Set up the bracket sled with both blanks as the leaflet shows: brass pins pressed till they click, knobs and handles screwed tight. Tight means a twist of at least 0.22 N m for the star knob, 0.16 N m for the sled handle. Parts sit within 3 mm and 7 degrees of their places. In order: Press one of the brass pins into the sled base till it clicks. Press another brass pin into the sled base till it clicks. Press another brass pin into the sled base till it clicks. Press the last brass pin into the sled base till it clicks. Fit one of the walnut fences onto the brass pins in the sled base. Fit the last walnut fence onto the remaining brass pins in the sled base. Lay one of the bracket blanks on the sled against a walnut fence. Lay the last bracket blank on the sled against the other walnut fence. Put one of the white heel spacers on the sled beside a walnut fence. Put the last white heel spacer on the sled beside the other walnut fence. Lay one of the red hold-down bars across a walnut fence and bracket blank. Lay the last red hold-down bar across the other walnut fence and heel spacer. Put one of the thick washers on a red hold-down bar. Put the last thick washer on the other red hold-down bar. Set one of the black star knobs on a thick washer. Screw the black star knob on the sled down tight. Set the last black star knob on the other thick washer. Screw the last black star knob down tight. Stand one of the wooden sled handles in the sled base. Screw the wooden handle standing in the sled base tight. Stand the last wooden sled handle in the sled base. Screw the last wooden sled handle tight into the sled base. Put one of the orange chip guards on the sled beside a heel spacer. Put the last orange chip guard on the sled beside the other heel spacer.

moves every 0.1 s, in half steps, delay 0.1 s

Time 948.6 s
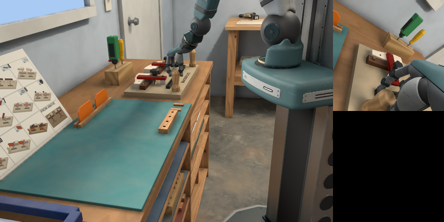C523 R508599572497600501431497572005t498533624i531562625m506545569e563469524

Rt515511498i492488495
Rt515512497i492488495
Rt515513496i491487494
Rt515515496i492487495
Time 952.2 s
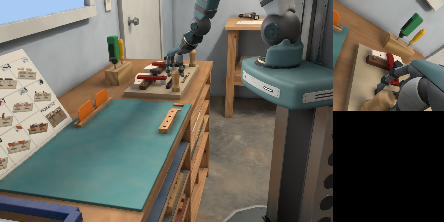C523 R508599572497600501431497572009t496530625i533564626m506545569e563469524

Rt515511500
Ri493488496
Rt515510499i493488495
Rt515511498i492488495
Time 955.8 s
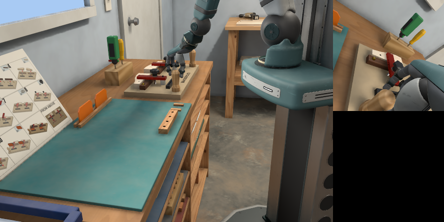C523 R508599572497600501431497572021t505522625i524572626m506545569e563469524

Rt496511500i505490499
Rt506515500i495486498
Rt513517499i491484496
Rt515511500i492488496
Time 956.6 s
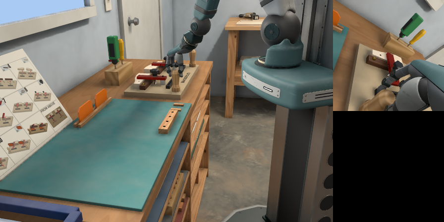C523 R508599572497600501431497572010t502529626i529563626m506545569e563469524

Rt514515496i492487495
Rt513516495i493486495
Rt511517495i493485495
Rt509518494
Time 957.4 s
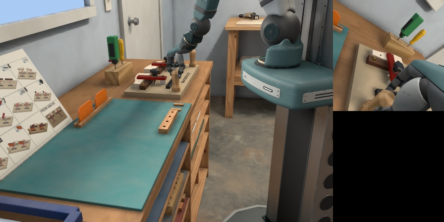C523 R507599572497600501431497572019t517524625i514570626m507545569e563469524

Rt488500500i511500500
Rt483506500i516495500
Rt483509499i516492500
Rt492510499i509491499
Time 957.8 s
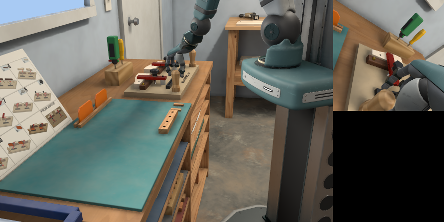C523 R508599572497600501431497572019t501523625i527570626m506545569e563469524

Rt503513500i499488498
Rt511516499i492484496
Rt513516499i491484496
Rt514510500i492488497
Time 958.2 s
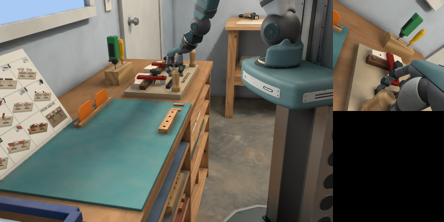C523 R508599572497600501431497572006t498533625i531562625m506545569e563469524

Rt514510499i492488496
Rt515510498i492488495
Rt515512497i492488495
Rt515513496i492487494
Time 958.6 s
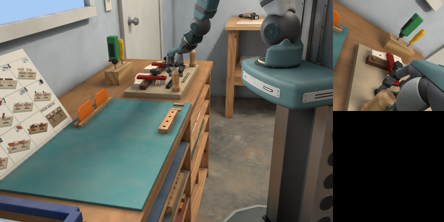C523 R507599572497600501431497572010t501529625i527564626m506545569e563469524

Rt516515496i493486495
Rt515516495i494485495
Ri495484495
Rt510518495
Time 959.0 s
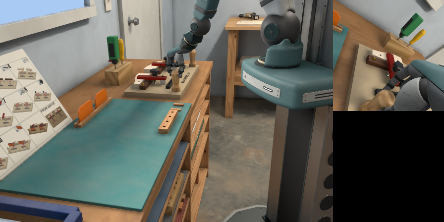C523 R507599572497600501431497572016t511525625i518568626m506545569e563469524

Rt503498500i498503500
Rt501495500i500505500
Rt498495500i502505500
Rt491498500i508501500
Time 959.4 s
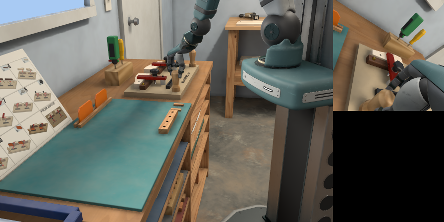C523 R508599572497600501431497572021t515523625i515572626m507545569e563469524

Rt484503500i514497500
Rt482508499i517492500
Rt488510499i512491500
R510502506t498512500i502489499
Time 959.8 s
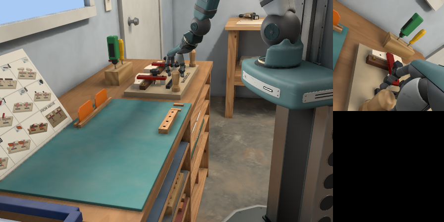C523 R508599572497600501431497572017t498525625i531569626m506545569e563469524

Rt508515500i494485497
Rt513517499i491483495
Rt515510500i493488496
Ri492488496
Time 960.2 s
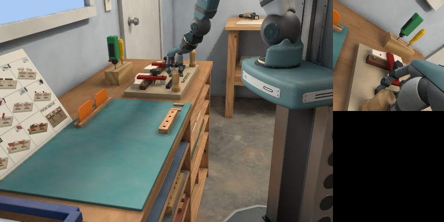C523 R508599572497600501431497572005t498533625i531561626m506545569e563469524

Rt515510498
Rt515511497i492488495
Rt515513496i492488494
Rt515514496i491487495
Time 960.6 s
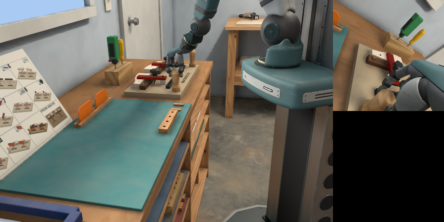C523 R508599573497600501431497572010t503529625i527564626m506545569e563469524

Rt515515496i492486495
Rt514516495i494485495
Ri497484495
Rt504499500i497502500
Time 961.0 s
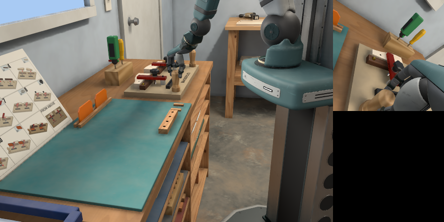C523 R508599573497600501431497572016t511526625i518568626m506545569e563469524

Rt501496500i499505500
Rt500495500i500505500
Rt495497500i505503500
Rt488501500i512498500
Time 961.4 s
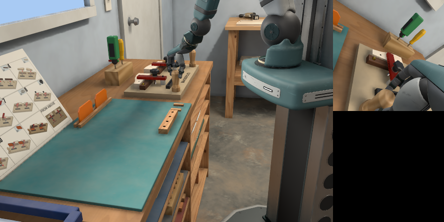C523 R508599572497600501431497572022t514522625i515573626m507545569e563469524

Rt482506500i516494500
Rt484509499i515491500
Rt493511499i506490499
Rt505514500i497487498
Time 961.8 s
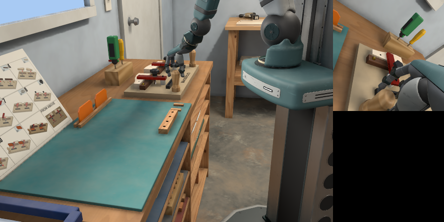C523 R508599572497600501431497572014t496527625i533567626m506545569e563469524

Rt512517499i491484496
Rt515511500
Ri493488496
Rt514510500
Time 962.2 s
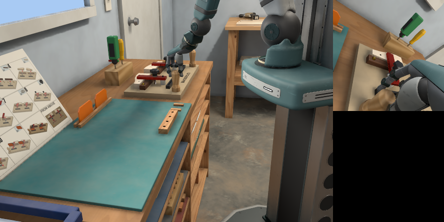C523 R508599572497600501431497572006t498532625i531562626m506545569e563469524

Rt512512498i493488495
Rt513512498
Ri493488495
Rt512514497
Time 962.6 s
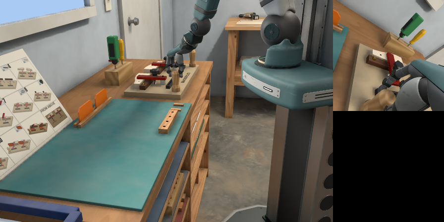C523 R508599572497600501431497572011t504528626i528564626m506545569e563469524

Ri494487495
Rt510515496
Rt506517495
Rt502511497i498491497
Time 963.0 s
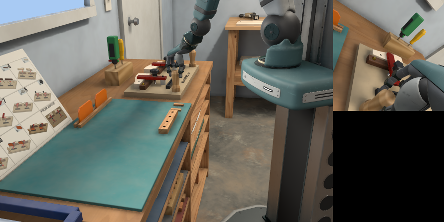C523 R508599572497600501431497572014t508526626i524566626m506545569e563469524

Rt496501499i500501500
Rt495497499i502505500
Rt498496499i500505500
Rt503496500i496505500
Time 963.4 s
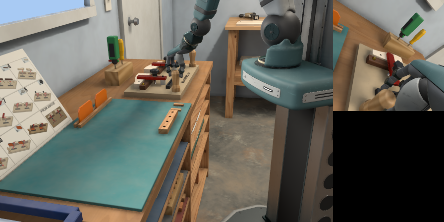C523 R508599572497600501431497572017t504525625i525569626m506545569e563469524

Rt508496500i491504500
Rt509498500i490502500
Rt499500500i501499500
Rt501500500i501499500m500499503
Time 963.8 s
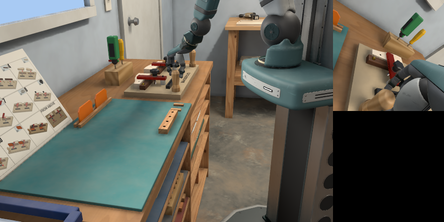C523 R508599572497600501431497572023t512521624i516574626m506545569e563469524

Rt503499500i498500500m500499505
Rt505505500i495500500
Rt504507500i497496500
Rt501506500i499494500
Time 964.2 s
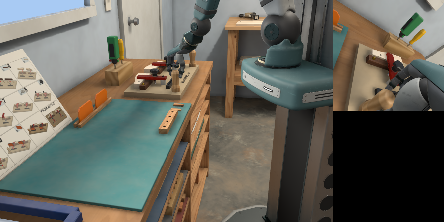C523 R508599572497600501431497572021t514523625i515573626m507544574e563469524

Rt501500500i500494500
Rt501503499i500497499
Rt501510498i501491498m500500498
Rt502516496i502486496m500500497
Rt502518496i502484496
Ri502484496m500500497
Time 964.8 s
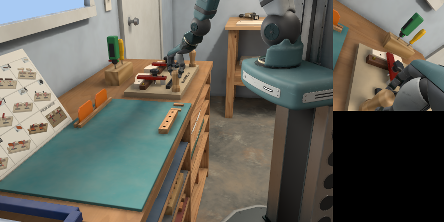C523 R508599572497600501431497572016t514526624i515569625m507544572e563469524

Rm500500497
Rm500500497
Rm500500497
hold
Rm500500497
hold
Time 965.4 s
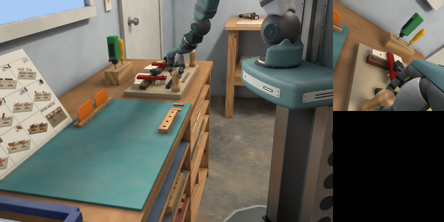C523 R508599572498600501431497572016t514526625i515569625m507544566e563469524

Rm500500497
hold
hold
Rm500501498
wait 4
Rt501513497i501488497m500500501
Rt500499500i500501500m500500502
Rt499495500i501505500m500500503
Rt494496500i506504500
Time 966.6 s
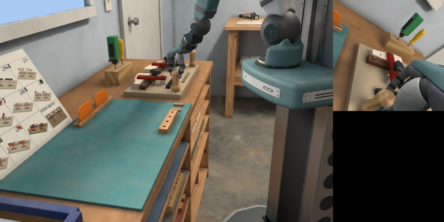C523 R508599572497600501431497572018t514525625i515570626m507545564e563469524

Rt487501500i513499500m500500502
Rt483507500i517494500m500500502
Rt485509499i514491500
Rt495511499i505490499m500500502
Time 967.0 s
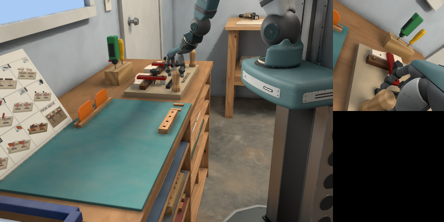C523 R508599572497600501431497572017t499525625i530570626m507545566e563469524

Rt506514500i496487498
Rt513516500i491484496
Rt515511500i492487496
Rt515511500i492488496m500500501
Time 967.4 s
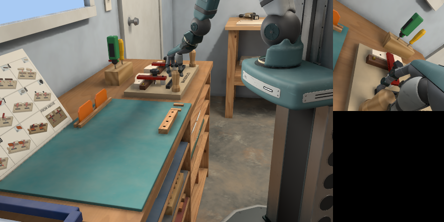C523 R508599572497600501431497572006t497533625i532562625m507545568e563469524

Rt515511499
Rt515512497i491488495
Rt515513496
Rt516514495i491487494
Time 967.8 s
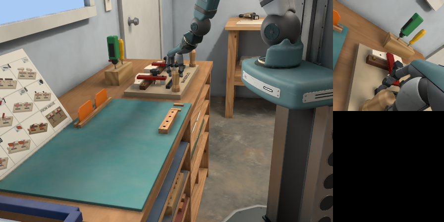C523 R508599572497600501431497572011t502529625i527565626m507545569e563469524

Rt515516495i492486495
Rt514518495i493485495
hold
Rt505501499i497501500
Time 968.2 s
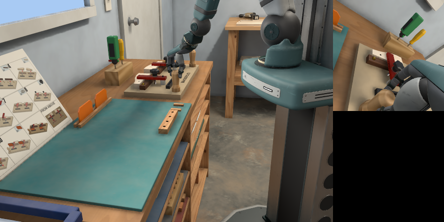C523 R508599573497600501431497572016t513525625i517569626m507545569e563469524

Rt502498499i498504500
Rt502496499i499505500
Rt497497500i502503500
Rt489500500i510500500
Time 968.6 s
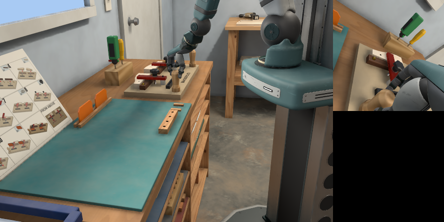C523 R508599572497600501431497572021t516523624i514573626m507545569e563469524

Rt482505500i516495500
Rt482509500i517491500
Rt490510499i510490499
Rt501513500i500488499
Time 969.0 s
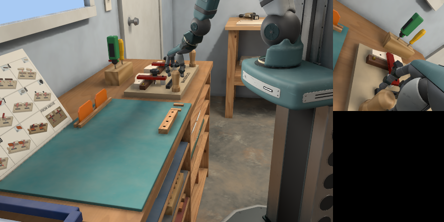C523 R508599572497600501431497572015t497527625i532568626m507545569e563469524

Rt511516499i493485496
Rt513516499i491484495
Rt515511500i492488496
Rt515510499i492488496
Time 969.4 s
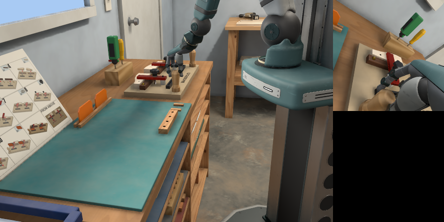C523 R508599572497600501431497572006t498533625i532562625m507545569e563469524

Rt516511498i492488495
Rt516513497i492488495
Rt516514496i491487495
Rt516515495i491487495
